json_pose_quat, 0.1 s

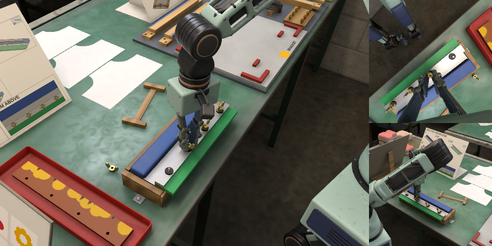R 402 177 914, -1 0 -100, 14 99 0, 14. Base. Camera 12 571 1520, 51 -49 -70, -65 -75 5
{"arm": {"position": [0.402, 0.177, 0.914], "rotation": [0.003, -0.070, -0.998, -0.001], "gripper": 0.014}, "base": [0.000, 0.000, 0.000]}

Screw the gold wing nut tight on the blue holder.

{"arm": {"position": [0.403, 0.177, 0.914], "rotation": [0.002, -0.323, -0.946, 0.003], "gripper": 0.000}}
